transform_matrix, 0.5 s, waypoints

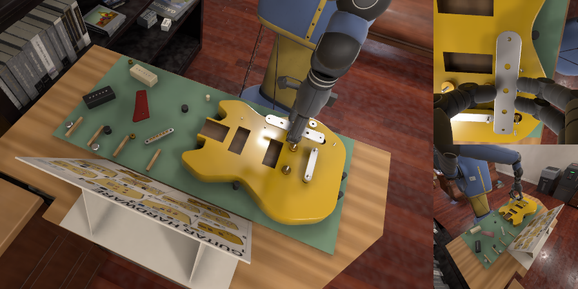R 646 203 98, 0 -1 -100, -98 -20 0, 24, tips 0 -24 159, 15 23 160, -15 23 160. Base. Camera 1154 244 716, -47 -24 -85, -56 82 8
matrix: 0.199 -0.980 0.002 0.646 -0.980 -0.199 -0.006 0.203 0.006 -0.001 -1.000 0.098; gripper: 0.024; thumb: 0.000 -0.024 0.159; index: 0.015 0.023 0.160; middle: -0.015 0.023 0.160
base: 0.000 0.000 0.000

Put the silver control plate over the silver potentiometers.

matrix: 0.200 -0.980 -0.002 0.608 -0.980 -0.200 -0.002 0.248 0.001 0.003 -1.000 0.086; gripper: 0.009; thumb: 0.000 -0.014 0.154; index: 0.015 0.015 0.157; middle: -0.015 0.016 0.158
